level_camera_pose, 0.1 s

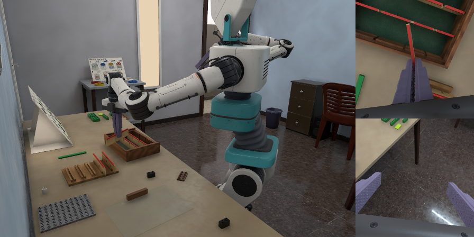R 153 176 1619, -63 73 25, 48 11 87, 128. L -275 442 1133, 0 100 0, 89 0 -45, 3. Base. Camera 553, 0 30 95, 100 -1 0
R538544655437573525548511587128 L431610533500600500589500455003 B500500500

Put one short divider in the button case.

L436610540500600500581500441000
